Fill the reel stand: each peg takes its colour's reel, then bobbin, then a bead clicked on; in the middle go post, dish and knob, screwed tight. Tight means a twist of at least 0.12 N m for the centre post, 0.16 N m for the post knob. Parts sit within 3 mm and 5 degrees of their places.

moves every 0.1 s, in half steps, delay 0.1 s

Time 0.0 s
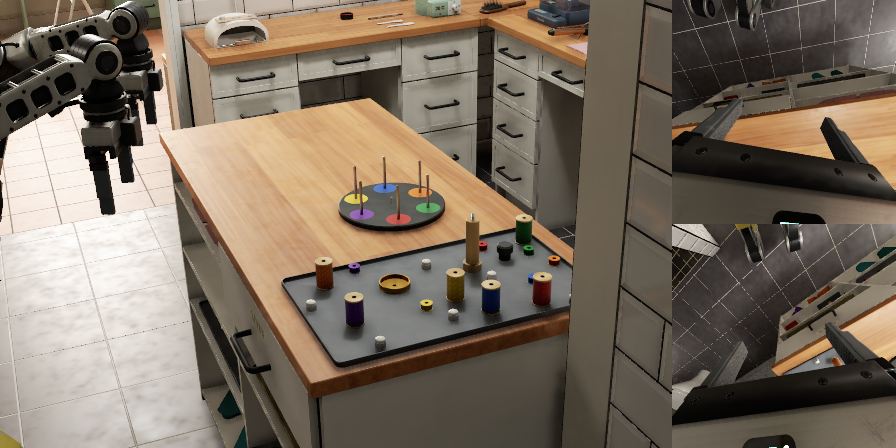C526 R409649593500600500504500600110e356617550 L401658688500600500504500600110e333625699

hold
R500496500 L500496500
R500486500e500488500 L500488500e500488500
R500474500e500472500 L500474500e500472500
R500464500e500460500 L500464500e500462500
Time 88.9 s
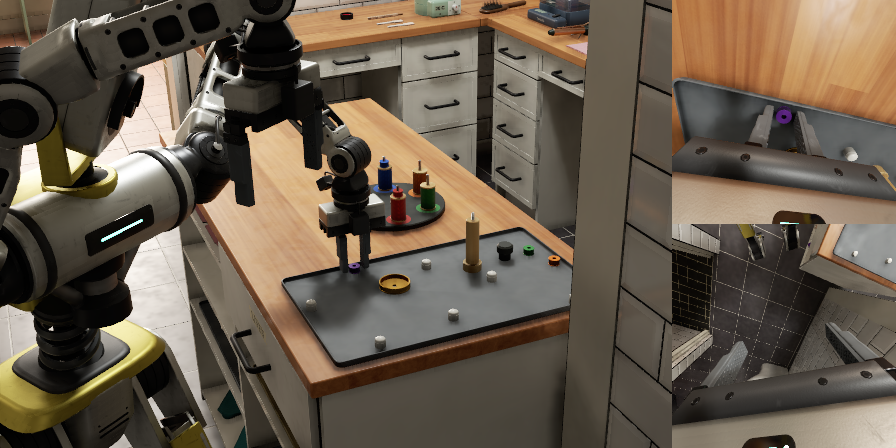C526 R479610505500600500560500580110e412578499 L498713643500600500593500536030e450610669

hold
L498500499500500500486
hold
L500500500
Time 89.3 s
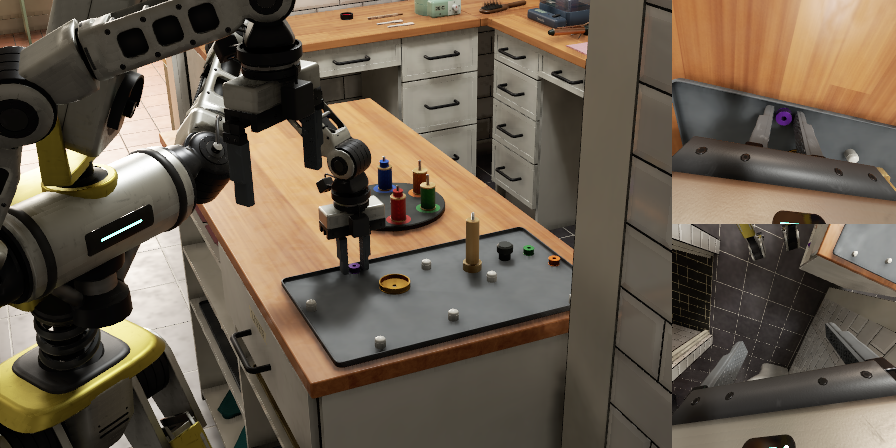C526 R479610505500600500560500580110e412578499 L498713643500600500593500536020e450611669

hold
L500500500500500500494
L500500500
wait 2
L502474507
L501446520
L503438544
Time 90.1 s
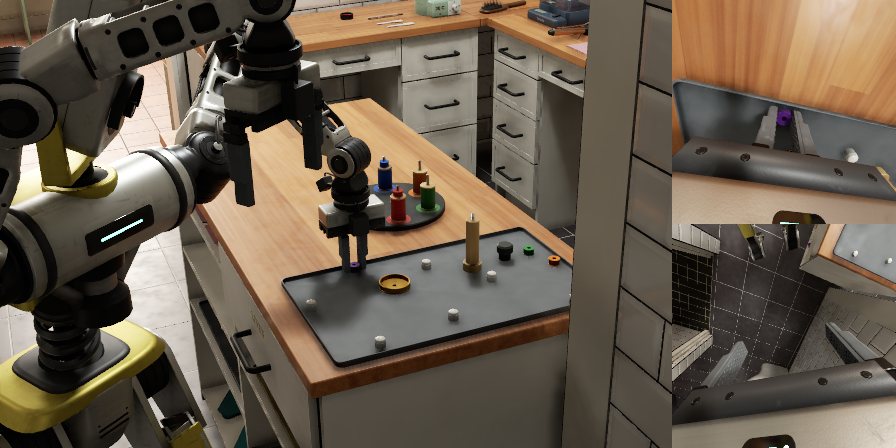C526 R480610505500600500560500580110e412578499 L498711644500600500593500536019e449610668

L505446566
L508458582
L507470590
L508476593
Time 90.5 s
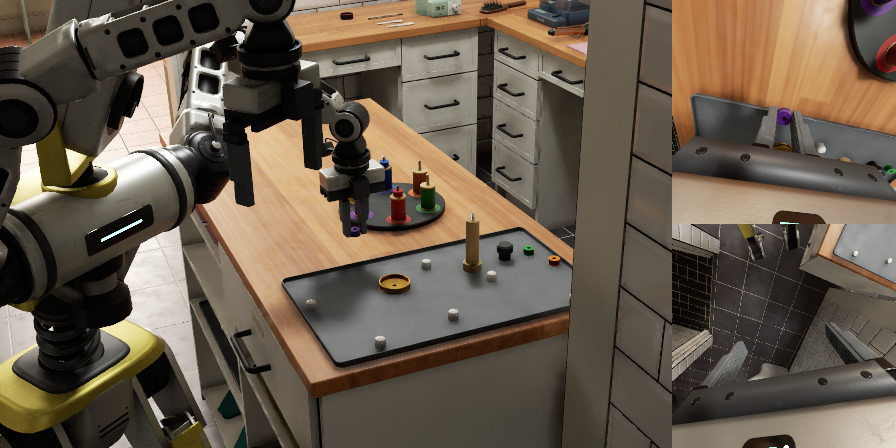C526 R479610505500600500560500580110e412578499 L499699657500600500593500536019e438607667

L507478595
L507480595
L506480592
L507480590
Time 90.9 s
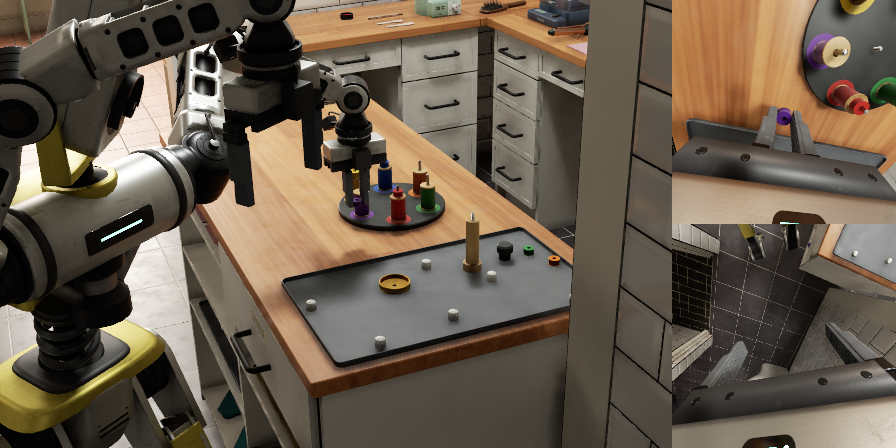C526 R479610505500600500560500580110e412578499 L501694678500600500593500536019e436610669

L508480586
L506484570
L503490550
L501494526
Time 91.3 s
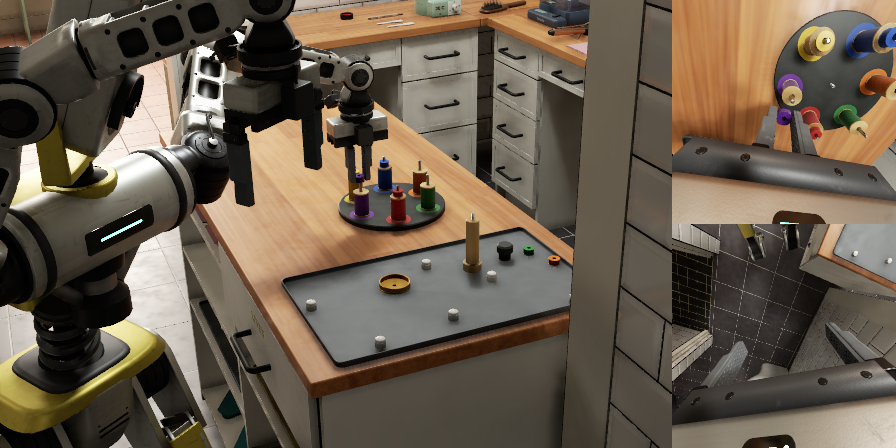C526 R479610505500600500560500580110e412578499 L503690696500600499593500535019e439614671

L502498507
L502500501
hold
L500502500
L500508500
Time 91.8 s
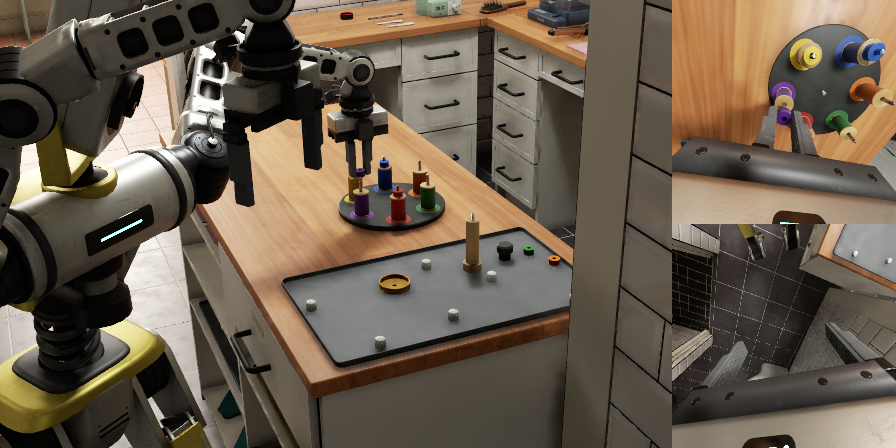C526 R479610505500600500560500580110e412578499 L503689700500600500593500536019e440615671

L501514498
L501516498
L500514500
L500514500
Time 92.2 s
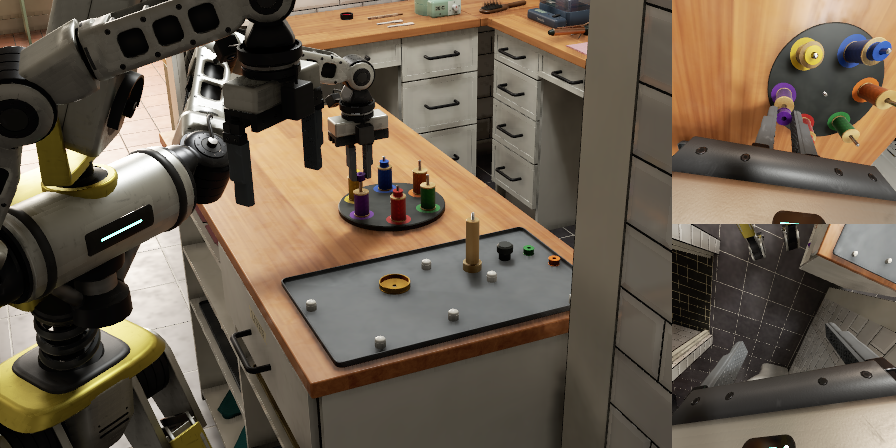C526 R479610505500600500560500580110e412578499 L503692700500600500593500536019e440616671

L500516500
L500522500
L500526500
L500516500
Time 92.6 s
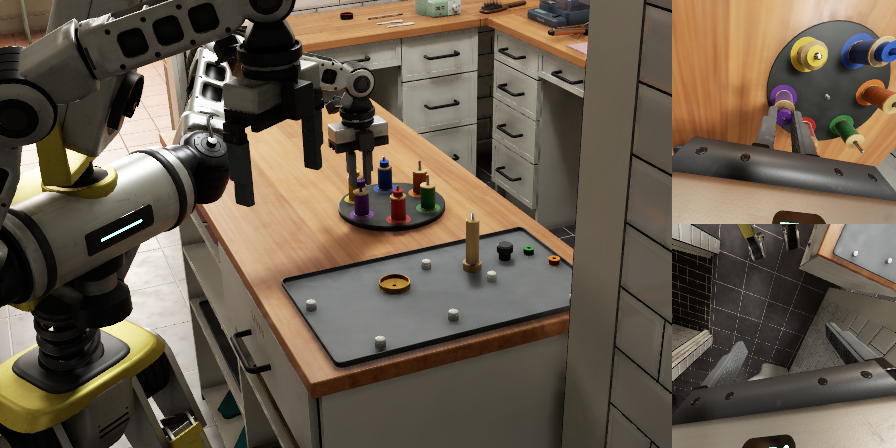C526 R479610505500600500560500580110e412578499 L503696700500600500593500536019e440617672

hold
L500500500
hold
L500500500500500500510
hold
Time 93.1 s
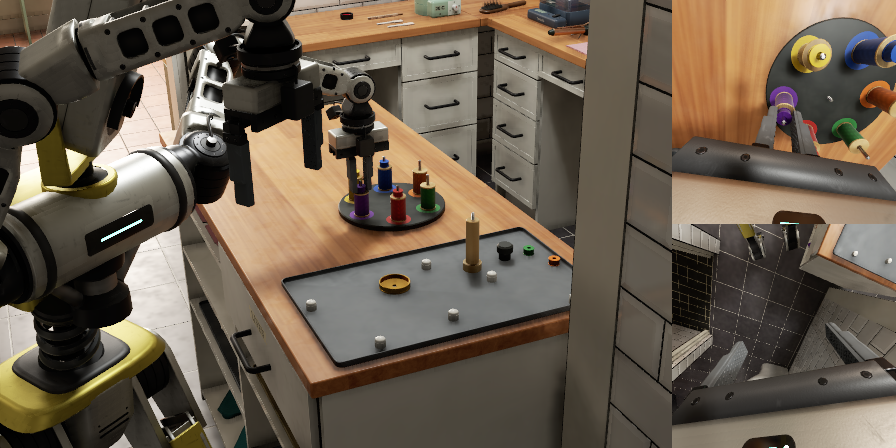C526 R479610505500600500560500580110e412578499 L503698700500600500593500536019e441618672

hold
hold
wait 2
L508474495498496499500
L522450487498492499500
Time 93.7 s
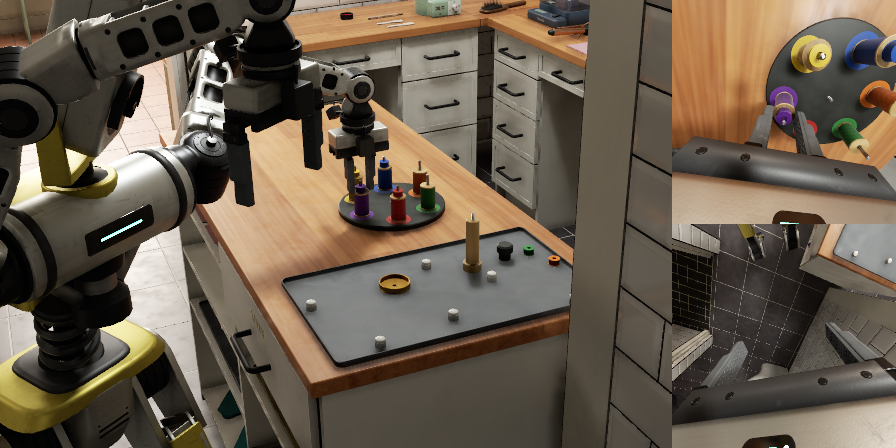C526 R479610505500600500560500580110e412578499 L503698700500600500593500536029e441618672

L547452471496482499500
L573470455493474497500
L586490449493472497500e562500495
L588504448493470495500
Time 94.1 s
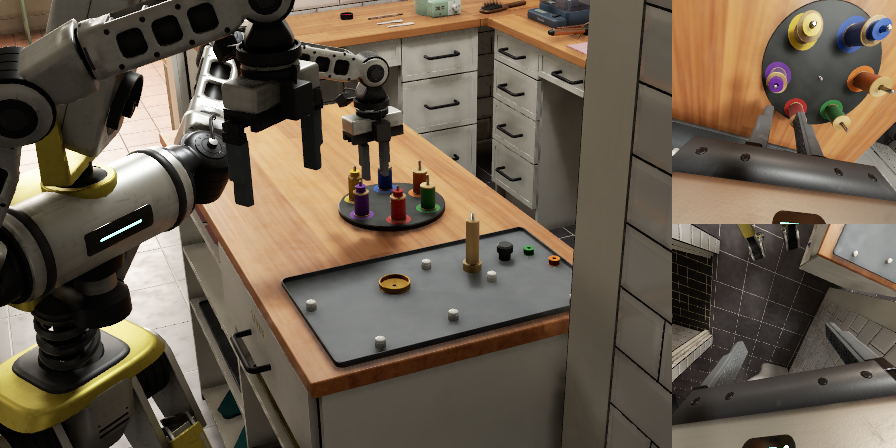C526 R479610505500600500560500580110e411578499 L515688692502600496587500550029e450616671

L588510448494470493500
L586510449494470493500
L587510450494470493500
L587510450494470493500
